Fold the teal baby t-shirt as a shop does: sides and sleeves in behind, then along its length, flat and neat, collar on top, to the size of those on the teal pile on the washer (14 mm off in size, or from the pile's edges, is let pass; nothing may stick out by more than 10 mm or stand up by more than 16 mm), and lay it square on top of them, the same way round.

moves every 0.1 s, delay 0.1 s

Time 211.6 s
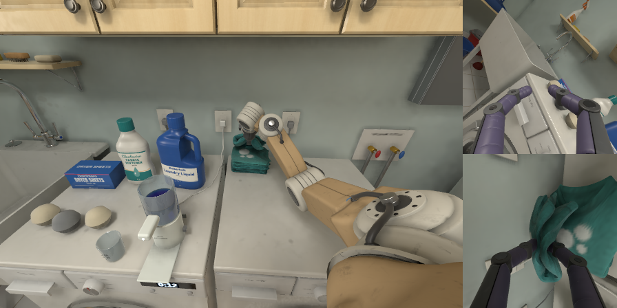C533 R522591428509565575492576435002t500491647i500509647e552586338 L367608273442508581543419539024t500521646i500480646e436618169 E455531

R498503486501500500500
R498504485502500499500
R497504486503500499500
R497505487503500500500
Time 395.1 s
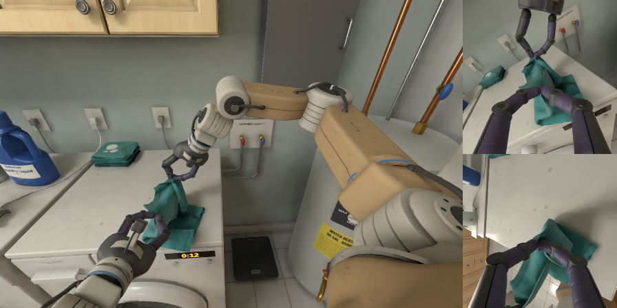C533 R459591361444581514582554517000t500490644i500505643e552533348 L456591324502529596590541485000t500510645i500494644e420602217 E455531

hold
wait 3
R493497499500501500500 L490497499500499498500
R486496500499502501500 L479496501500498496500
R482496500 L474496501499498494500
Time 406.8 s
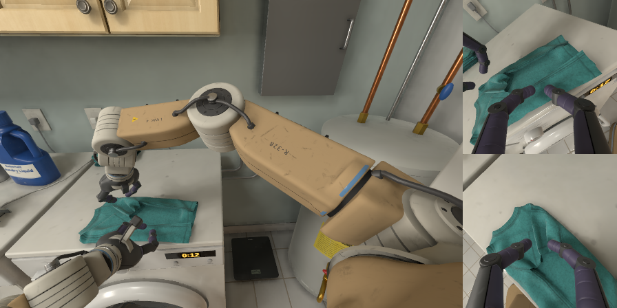C533 R418606354461586532570505571023t500480646i500520647e498530324 L445612330506556582585540466013t500515646i500485647e418595223 E455531

R509507491511488491500
R507506493509491493500
R504502495
R502499498501499499500
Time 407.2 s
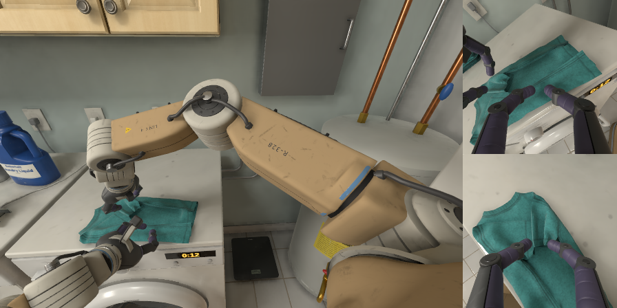C533 R421609352465585538559488580023t500480646i500520647e496529322 L445612330506556582585540466013t500515646i500485647e418595223 E455531

hold
hold
R499502499498500501500 L503500498501501503500i500501500
R497505498497499501500t500501500i500499500 L506501498502503506500
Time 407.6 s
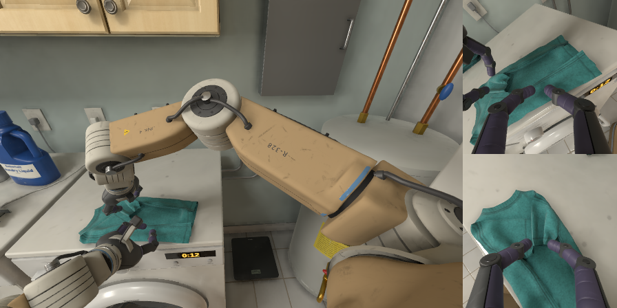C533 R421609352466585539558487580023t500480646i500520647e496529322 L445612330506556582585540466013t500515646i500485647e418595223 E455531

R497506499497499501500t500504499i500494498 L507502498503503508500
R497507498497499502500t500501500i500499500 L506502498503503508500
R498507499496499502500t500503499i500495499 L506502497503504508500
R498507499496499501500t500500501i500501500 L507502497503504508500e492495499
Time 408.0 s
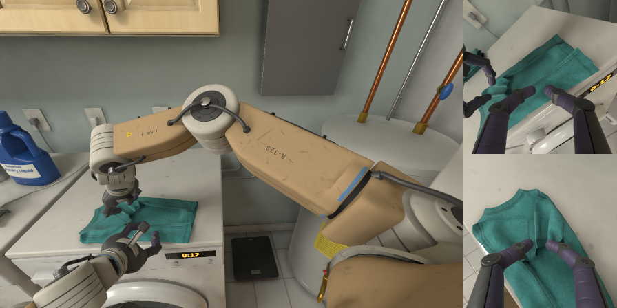C533 R419612351463587534557492581018t500482646i500517646e496532323 L447613330504554584579551464012t500515646i500486647e416595222 E455531

R499508499496499501500i500501501 L507502497503504509500
R500508498497499501500i500502501 L506502498503503508500i500499500
R500508499498499501500 L507502498503504508500
R501509499 L507502498503504507500
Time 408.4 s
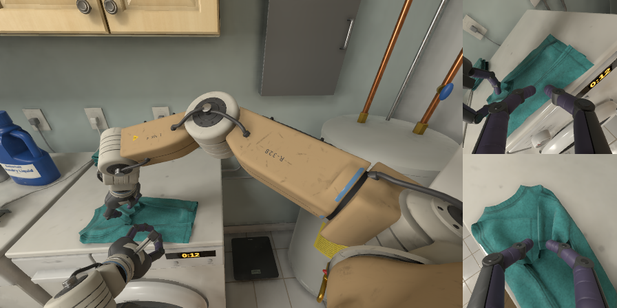C533 R419616351462588529556497583019t500482646i500517647e497535324 L450614329502550586570561463012t500515646i500486647e413593222 E455531

R501509499 L504501498502502505500
R501508499
R501505498
hold
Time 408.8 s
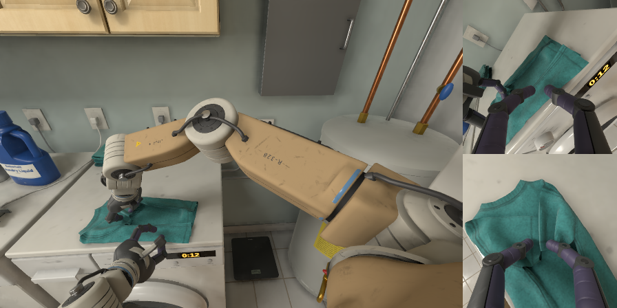C533 R418620351462588528556498583019t500482647i500517647e496537324 L451615329502548587565566462012t500515646i500485647e412593222 E455531

hold
Rt500502500i500499500
R501498500t500505498i500494498
Rt500503500i500497500
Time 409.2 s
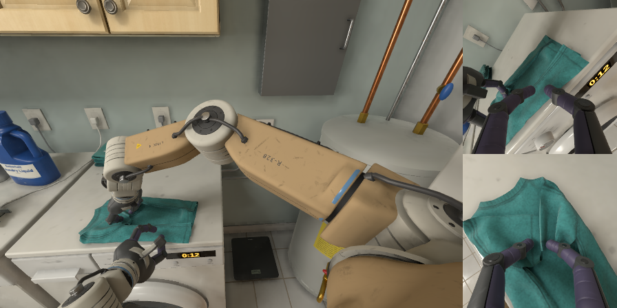C533 R418621351462588528556498583017t500483646i500517647e496537324 L451615329502548587565566462012t500515646i500485647e412593222 E455531

Rt500505498i500494498
R501499499t500499501i500501501
Rt500504498i500494498
Rt500503501i500498501
Ri500497501
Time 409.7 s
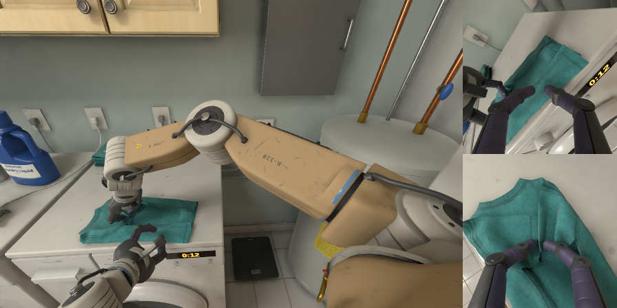C533 R418621351462588529556498583006t500488645i500511645e496537324 L451615329502548587565566462012t500515646i500485647e412593222 E455531

Rt500502501i500498501
Rt500505500i500496500
Rt500505500i500495500
Rt500505500
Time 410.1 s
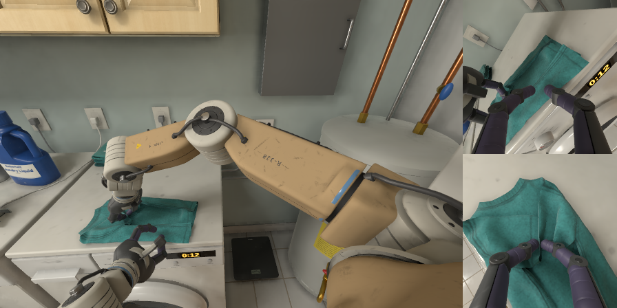C533 R418621351462588529556498583000t500492646i500509647e496537324 L451615329502548587565566462012t500515646i500485647e412593222 E455531

Rt500506499i500494499
Rt500507499i500493499
Rt500510495i500487494
Rt500518491i500475487
Rt500524486i500467480
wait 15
R501499499
hold
hold
hold
hold
hold
hold
hold
hold
hold
hold
hold
hold
hold
R500494497499502501500
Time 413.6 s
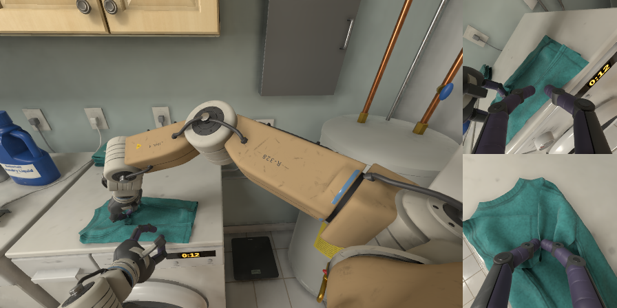C533 R418621351462588529556498583000t500493648i500509648e496538324 L451615329502548587565566462012t500515646i500485647e412593222 E455531

R499491496499504501500
R499490495499505501500
R498493494499505501500
R498495494499505501500
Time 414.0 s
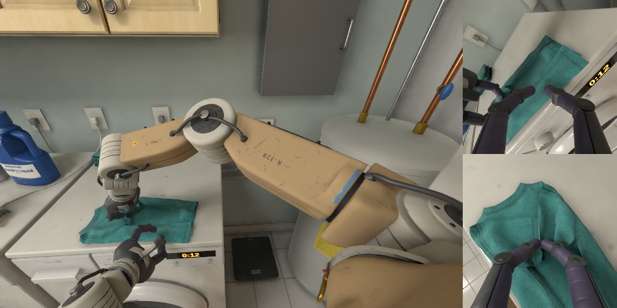C533 R418618350462588529560500580000t500493648i500509648e496536323 L451615329502548587565566462012t500515646i500485647e412593222 E455531

R499497495499505501500
R498497494499505501500
R498498494499505501500
R498498494499505501500
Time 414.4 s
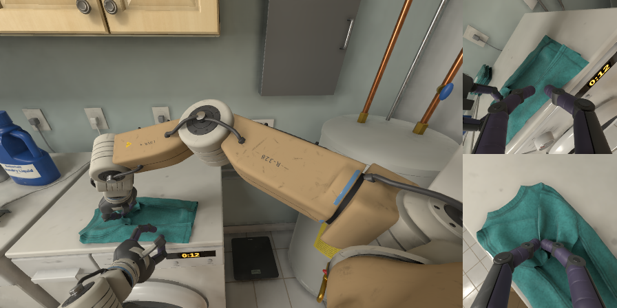C533 R416617348463588531566502575000t500493648i500509648e494536322 L451615329501548587565566462012t500515646i500485647e412593222 E455531

R498498494499504501500
R498498494498504501500
R498499494498505501500
R498500494499505501500
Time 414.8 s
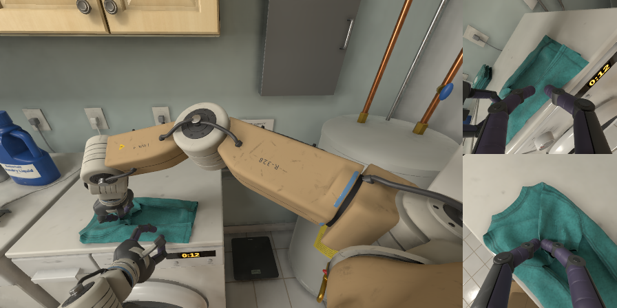C533 R415617346464588531571505570000t500493648i500509648e492537319 L451615329502548587565566462012t500515646i500485647e412593222 E455531

R498500493499505501500
R497501493499505501500
R498502493499504501500
R499501495500503501500
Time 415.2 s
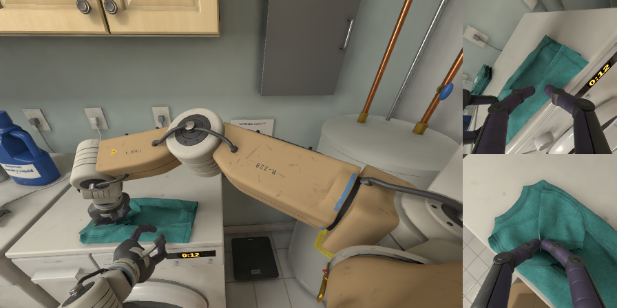C533 R413618344465588532576507565000t500493648i500509648e490539316 L451615329502548587565566462012t500515646i500485647e413593222 E455531

hold
hold
R502499500
hold
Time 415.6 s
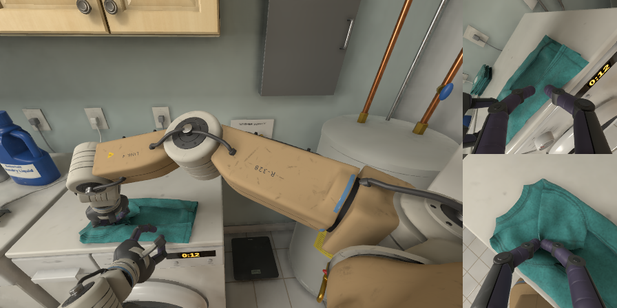C533 R413619343465588533577507564000t500493648i500509648e490539316 L451615329502548587565566462012t500515646i500485647e413593222 E455531

hold
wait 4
L501498499500500499500t500501500
L500499499500497495500
L500499500499494490500t500502500i500498500
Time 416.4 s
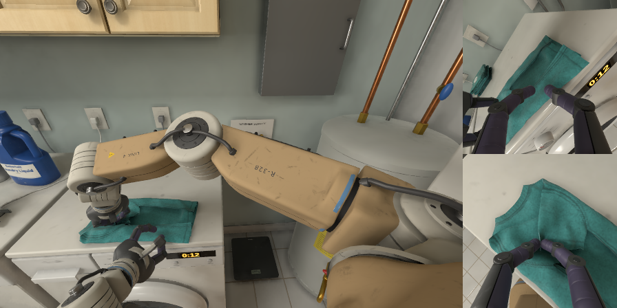C533 R413619344465588533577507564000t500493648i500509648e490539316 L451615329502548587566565463013t500515646i500485647e413593222 E455531

L499499501498492487500
L499499502498491487500t500502500i500497500
L500500501498491487500
L499500501498492487500t500503500i500497500
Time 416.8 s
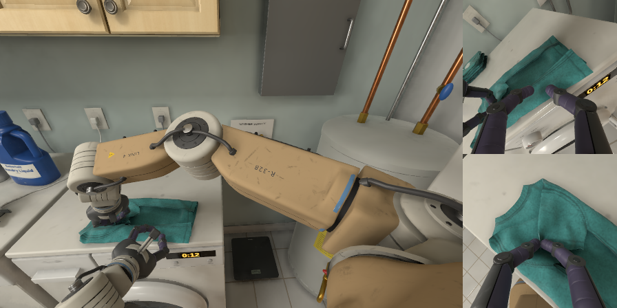C533 R413619344465588533577507564000t500493648i500509648e490539316 L450615330501551586581551470017t500517646i500483647e416596221 E455531

L499500501498492487500
L499500501498492487500t500503500i500497500
L499500501498492487500e509503502
L499501502498491487500t500502500i500498500
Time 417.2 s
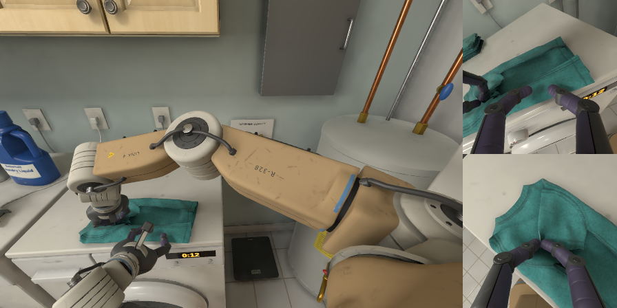C533 R413619344465588533577507564000t500493648i500509648e490539316 L450616330501554584592533478024t500521646i500480647e421599221 E455531

L499501502498491487500
L500501501498492487500t500502500i500497500
L499501501498492487500
L499501501498492488500t500502500
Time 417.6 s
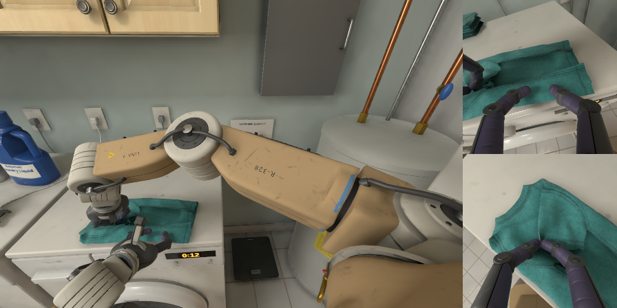C533 R413619344465588533577507564000t500493648i500509648e489539316 L449617331501556583598514489028t500523646i500478647e426601221 E455531

L499501502499493490500
L500502502499495493500t500502500i500499500
L499502502500497496500
L499502501i500499500
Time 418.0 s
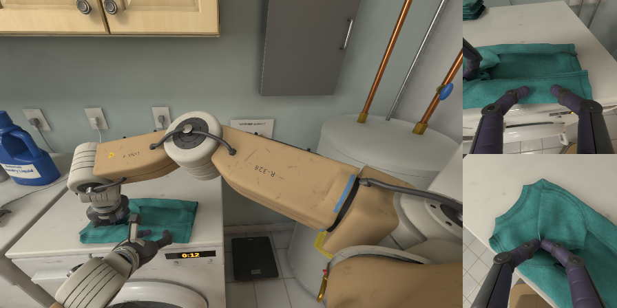C533 R413619344465588533577507564000t500493648i500509648e489539316 L449619333502558582600500498032t500525646i500476647e430603222 E455531

L499502501
L499503501t500501500i500499500
L499504502
L499504502i500499500
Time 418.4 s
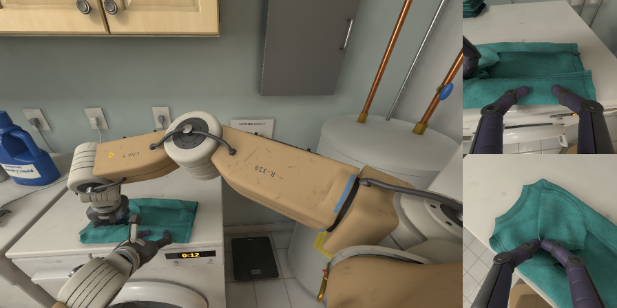C533 R413619344465588533577507564000t500493648i500509648e490539316 L448620333502558582600500498034t500526647i500475647e430602222 E455531

L499503502
L499503501
L500502501
hold
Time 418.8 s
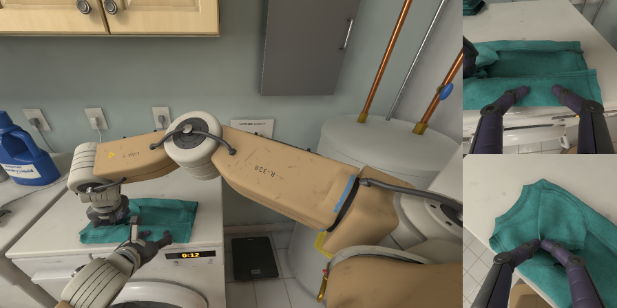C533 R413619344465588533577507564000t500493648i500509648e490539316 L447622335502558582600500498035t500526647i500475647e430602222 E455531

hold
Li500499499
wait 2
L501500499
Re499507499
Re499513502 Lt500501499
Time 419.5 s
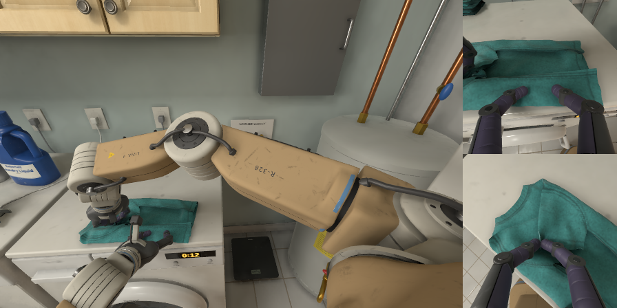C533 R413619344465588533577507564000t500493648i500509648e490540316 L448623335502557582600500498035t500526646i500474646e430602222 E455531

Re500515502
Re499517501 L500499499i500500501
Re500518501
Re501518501 Lt500499500i500502500
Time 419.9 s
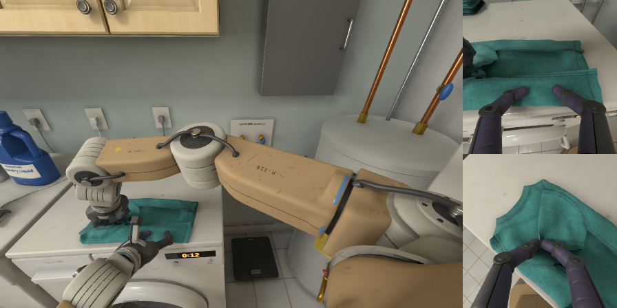C533 R413619344465588532577507564000t500493647i500509648e490545317 L448623335502558582600500498036t500527645i500474646e430602222 E455531

R502499500500500500500e501515501 Lt500495499i500507498
Re500514499 Lt500494499i500509498
Re501515500 Li500505499
Re502515500 Lt500498500
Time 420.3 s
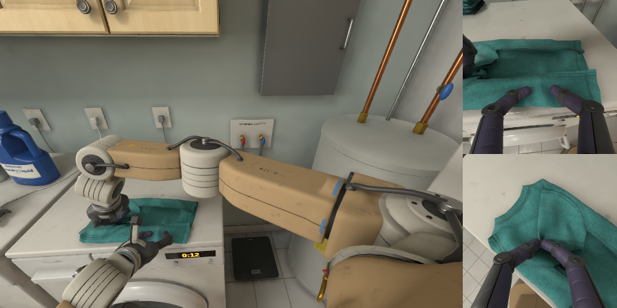C533 R413619344465588532577507564000t500493647i500509648e491552319 L448623335502558582600500498024t500522645i500481645e430602222 E455531

Re502516500
R502498498e501514498 Lt500500501i500499501
R501496496501500499500e498505496 L501500499
R501493494501499498500e494496491
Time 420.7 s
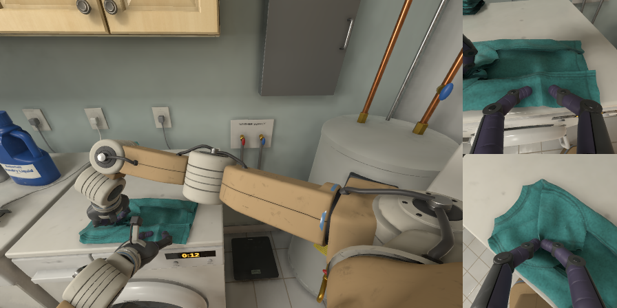C533 R413619344465588532577507564000t500493647i500509648e492557319 L448623335502558582600500498024t500521645i500480646e430602222 E455531

R500492494502499497500
R500494494
R501495494501499498500 L500500499
R501496494501499497500
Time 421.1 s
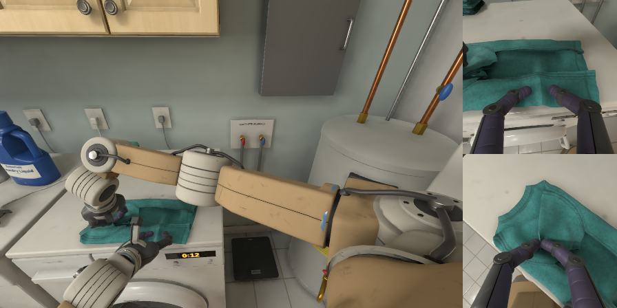C533 R413617342468589533576503565000t500493647i500509648e490555316 L448623335502557582600500498024t500521646i500480646e430602222 E455531

R501497494502499497500
R501498493502499497500
R501499494501499497500
R501499494501499497500
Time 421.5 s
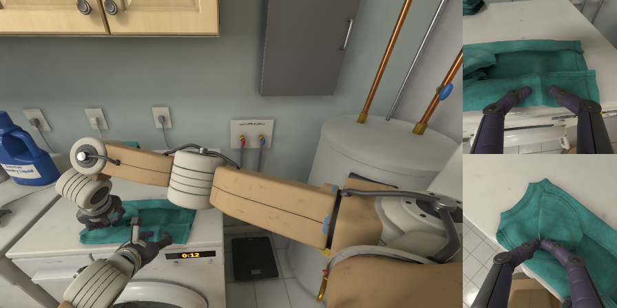C533 R413616340472589535575498566000t500493647i500509648e487553312 L448623335502557582600500498024t500521646i500480646e430602222 E455531

R501499494501499497500
R501499494501499498500
hold
hold
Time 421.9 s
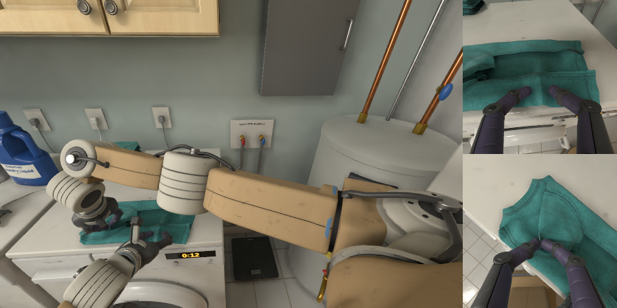C533 R412617338474590535574495567000t500493647i500509648e485551308 L448623335502557582600500498024t500521646i500480646e430602222 E455531

hold
R502498497500500501500
R503498496500500502500 Lt500501500i500498500
R503499495501500502500 Lt500504501i500495501
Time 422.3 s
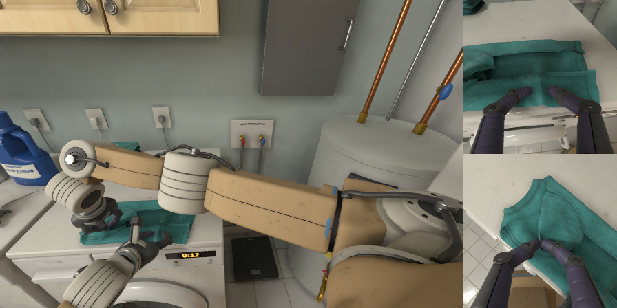C533 R412616337473589535574496567000t500493647i500509648e486552310 L448623335502557582600500498024t500521646i500480646e430602222 E455531

R503500495501500502500 Lt500507501i500493501
R503499495500499502500 Li500493501
R503499495500499502500 Lt500506500i500493500
R503499495500500502500 Li500494500
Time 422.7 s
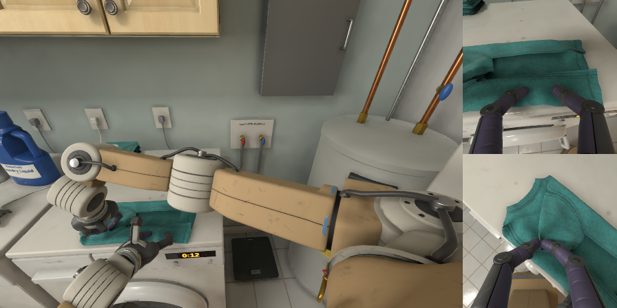C533 R413617336470588536574497568000t500493647i500509648e487554312 L448623335502557582600500498035t500527646i500475646e430602222 E455531

R502499494500500502500 Lt500504500
R502500494 Li500495501
R502502494
R502503494
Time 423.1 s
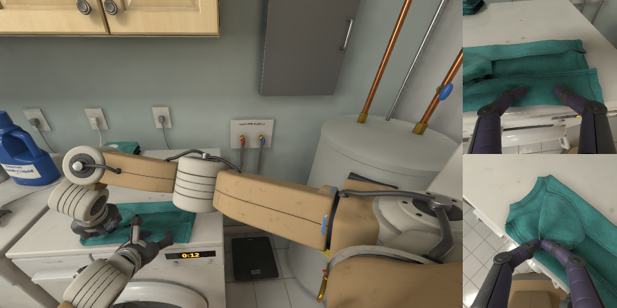C533 R413617334468588536574499568000t500493647i500509648e489557314 L448623335502557582600500498040t500529646i500472646e430602222 E455531

R501503494
R501502496 Lt500498500i500502500
Lt500494499i500508499
Lt500492498i500511497
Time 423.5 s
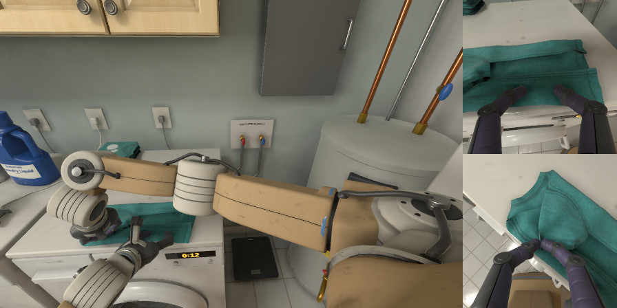C533 R413619333468588536574499568000t500493647i500509648e489558314 L448623335502557582600500498039t500528646i500473646e430602222 E455531

Lt500494499i500508498
Li500504500
Lt500500501i500500501
Li500499501
hold
Li500499501
hold
Li500499501
hold
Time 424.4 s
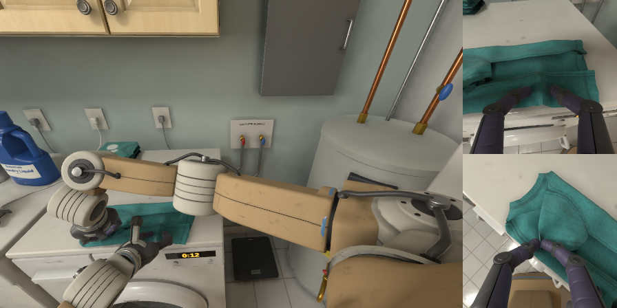C533 R413619333468588536574499568000t500493647i500509648e489558314 L448623335502557582600500498025t500522645i500480646e430602222 E455531

hold
hold
hold
Li500498501
hold
hold
hold
Li500499500
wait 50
R502500499
R502502500
R501503500
R501503500t500523487i500468481
Rt500516491i500476487
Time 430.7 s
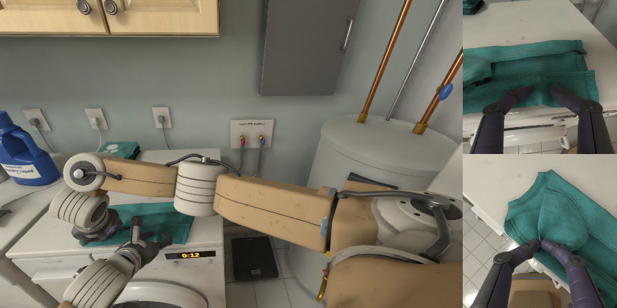C533 R413620333468588536574499568000t500493647i500509648e489559314 L448623335502557582600500498025t500522645i500480646e430602222 E455531

Rt500502496i500492495
Rt500493498i500504498
Rt500492499i500506499
Rt500492500i500508500
